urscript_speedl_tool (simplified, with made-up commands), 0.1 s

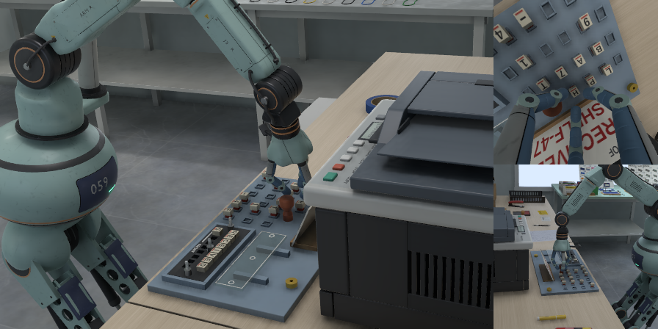R 41 738 1449, 10 98 19, 99 -11 2, 27, tips 0 -22 146, 19 11 147, -18 11 146. Base. Camera 811, -4 42 91, 100 9 0

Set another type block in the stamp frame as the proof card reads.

speedl(in_tool([-0.009, -0.003, 0.039, 0.00, 0.00, 0.00]), a=5)
rq_move(206)
set_thumb([0.000, 0.000, 0.000])
set_index([0.000, 0.000, 0.000])
set_middle([0.000, 0.000, 0.000])
set_base([0.000, 0.000, 0.00])
